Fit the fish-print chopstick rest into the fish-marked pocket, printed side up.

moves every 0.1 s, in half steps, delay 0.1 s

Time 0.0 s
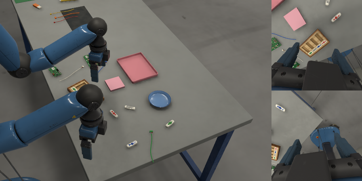C546 R476720398500600500477500403094e404682371 L474730497500600500478500403094e404697468

hold
B503499496
B509496486
B516493473
B522490463
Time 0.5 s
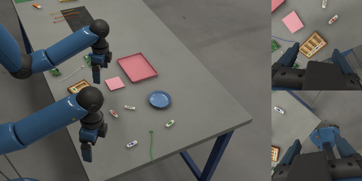C546 R477720396500600500475500403094e405682369 L476730495500600500476500403094e406697466

B525489459
B525489461
R500500498 B521491467
B513494478
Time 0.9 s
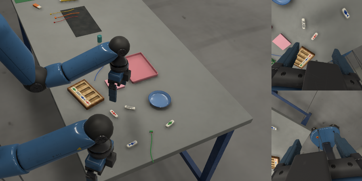C546 R485721369500600500463500407094e409682355 L497730467500600500463500407094e421697451

hold
hold
hold
hold
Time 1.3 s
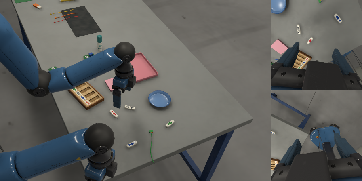C546 R485720364500600500461500408094e409682351 L500730462500600500461500408094e426697446

hold
hold
hold
hold
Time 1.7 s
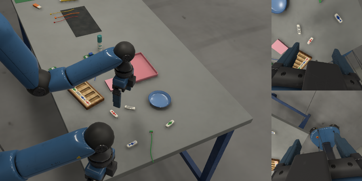C546 R486720365500600500461500408094e409682351 L500730463500600500461500408094e426697446

hold
hold
L503508490500490500460
L510516477500480500460
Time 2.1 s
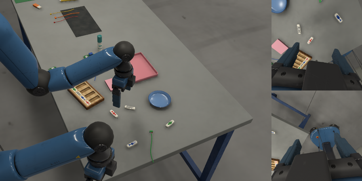C546 R485720365500600500461500408094e409682351 L500730463500600500461500408094e426697446

L515524465500472500460
L517530459500468500460
L519536455500464500467
L520538451500464500500
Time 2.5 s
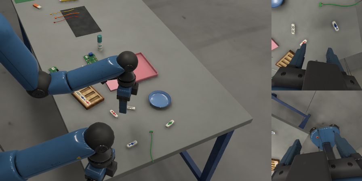C546 R485720365500600500461500408094e409682351 L503736455500600500483500401051e426697444

L520540449500464500500
L520542449500464498500
L520546451498464498500
L520548453498464500500
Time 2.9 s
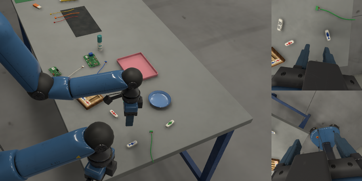C546 R485720365500600500461500408094e409682351 L508746444500600500511500401040e428696441

L517552459500464500500
L515554465500464498500
L508552477500464498500
L503544488498466500500
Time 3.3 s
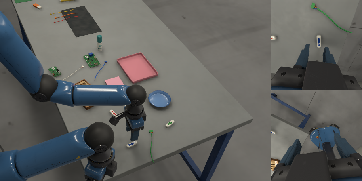C546 R485720365500600500461500408094e409682351 L511758435500600500538500407040e431695438

L500532498498472500500
L500522500500480498500
L500512500500490498500
L498502500500496500500
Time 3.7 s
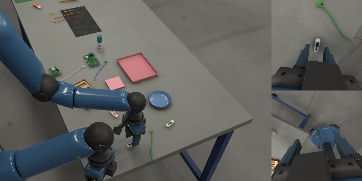C546 R485720365500600500461500408094e409682351 L512764435500600500555500416040e432694438

L500498500
hold
L500502500
L500514500
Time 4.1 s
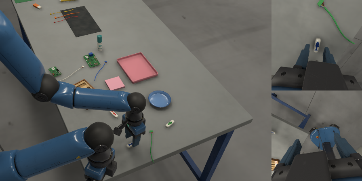C546 R485720365500600500461500408094e409682351 L512764435500600500556500417040e433694438

L500526498
L500528498
L500520500
L500510500
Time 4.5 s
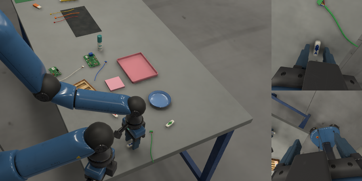C546 R485720365500600500461500408094e409682351 L512769434500600500556500417040e434694438

hold
hold
L500498500500500500471
hold
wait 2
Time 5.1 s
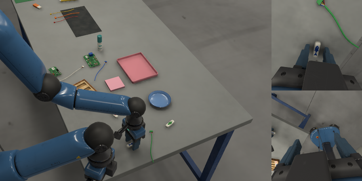C546 R485720365500600500461500408094e409682351 L512770434500600500556500417040e434694438

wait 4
L498500500500500500494
hold
hold
L500500500
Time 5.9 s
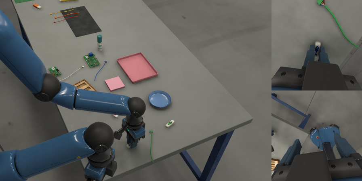C546 R485720365500600500461500408094e409682351 L512770434500600500556500417015e434694438

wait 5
L500500498
hold
hold
hold
L500484500
L500468502
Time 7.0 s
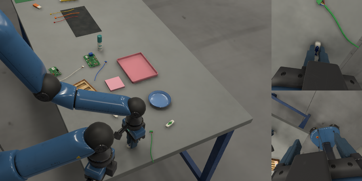C546 R485720365500600500461500408094e409682351 L512770434500600500556500417015e434694438

L493452512
L482446525500498500500
L464454545500496500500
L449468566500496500500
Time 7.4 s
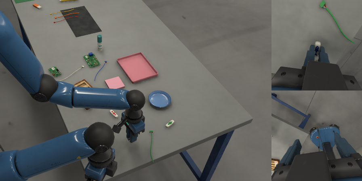C546 R485720365500600500461500408094e409682351 L511763436500600500556500417015e430695439

L442482578500496500500
L442494582500496502500
L442500582500496502500
L442500580502496500500
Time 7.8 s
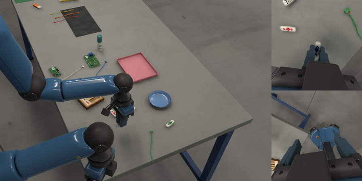C546 R485720365500600500461500408094e409682351 L499756452501600499558499419015e419699442

L440500580502496500500
L440500580
L440500580502496502500
L440500582502496502500
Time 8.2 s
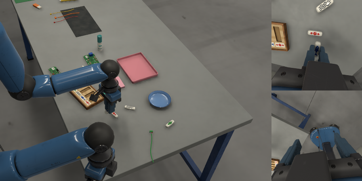C546 R485720365500600500461500408094e409682351 L486756470501600499560499420015e410701444

L442500582500496500500
L442502580500496500500
L444504578502496500500
L448508574
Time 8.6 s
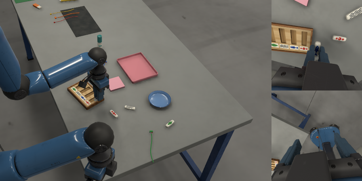C546 R485720365500600500461500408094e409682351 L473757488501600499563499422015e405701445

L457518559502496500500
L469526544
L482526523
L495522508500498502500
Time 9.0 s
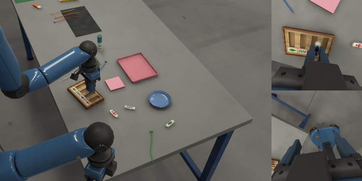C546 R485720365500600500461500408094e409682351 L463760501501600499565499424015e404701447

L500514502
hold
hold
hold
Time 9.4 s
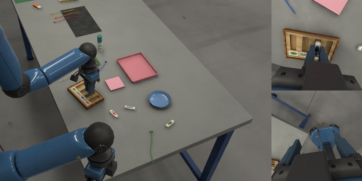C546 R485720365500600500461500408094e409682351 L462764502500600499565500424015e404701447

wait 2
L500504498
L498508496
L498510496
L498510500502498498500
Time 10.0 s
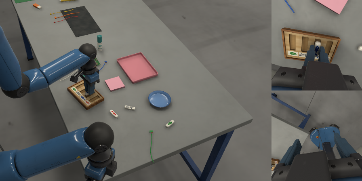C546 R485720365500600500461500408094e409682351 L462765501500600499565500424015e404701447

L500510500
L500512500500500500500
L500512500
L500508500
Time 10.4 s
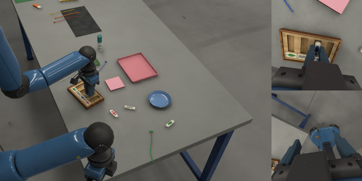C546 R485720365500600500461500408094e409682351 L462767501500600500566500425015e404701447

L500504500
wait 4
L500498500500500500510
L500498500500500500508
hold
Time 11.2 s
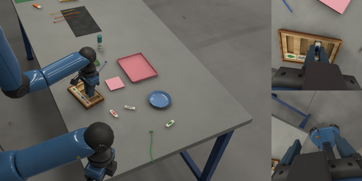C546 R485720365500600500461500408094e409682351 L462768501500600500566500425015e404701447

hold
hold
hold
L500498500
L500484500
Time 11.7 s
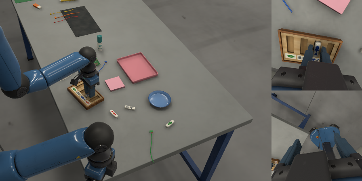C546 R485720365500600500461500408094e409682351 L462768501500600500566500425023e404701447

L498468500
L494450496
L491436491500500500517
L481430483
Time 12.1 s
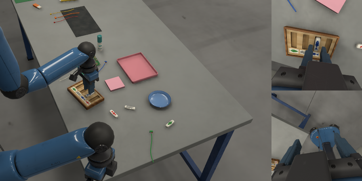C546 R485720365500600500461500408094e409682351 L462760501500600500566500425023e403702446

L470434474
L470450472
L474466476
L485482487
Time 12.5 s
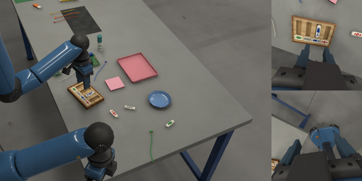C546 R485720365500600500461500408094e409682351 L456747495501600500566500425040e399702442

hold
hold
hold
hold
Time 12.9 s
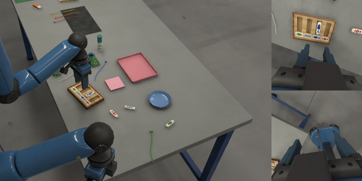C546 R485720365500600500461500408094e409682351 L455746494500600500566500425040e397702441

hold
hold
hold
L500500500
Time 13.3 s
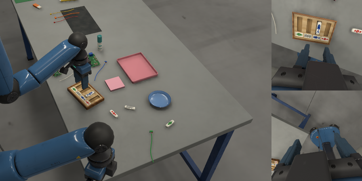C546 R485720365500600500461500408094e409682351 L455746494500600500566500425040e397702441

hold
hold
hold
hold
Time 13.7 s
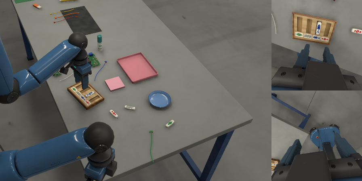C546 R485720365500600500461500408094e409682351 L455746494500600500566500425040e397702441

hold
hold
hold
hold
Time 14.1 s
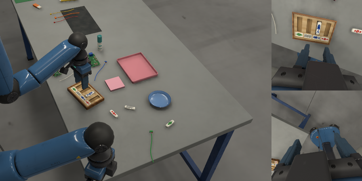C546 R485720365500600500461500408094e409682351 L455746494500600500566500425040e397702441

done
